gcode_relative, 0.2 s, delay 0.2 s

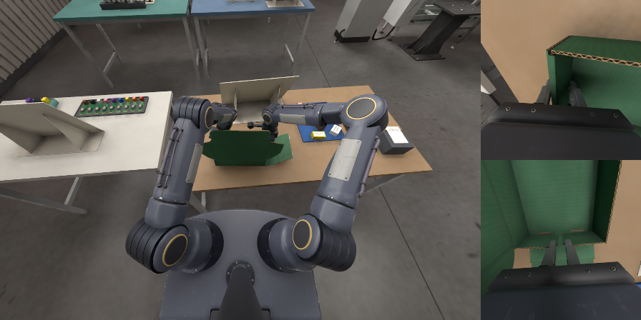R 532 -131 77, 0 0 -100, 100 1 0, 18. L 536 135 36, -25 35 -90, -8 -94 -34, 33. Base. Head 0 60. Camera 41 -1 774, 50 0 -87, 0 -100 0

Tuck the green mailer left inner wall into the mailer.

T1 G91 G1 X4.8 Y-4.8 Z33.4 A0.1 B0.4 C-1.2 S17.9
T2 G91 G1 X0.3 Y-1.6 Z2.5 A-7.2 B-0.1 C2.1 S21.5
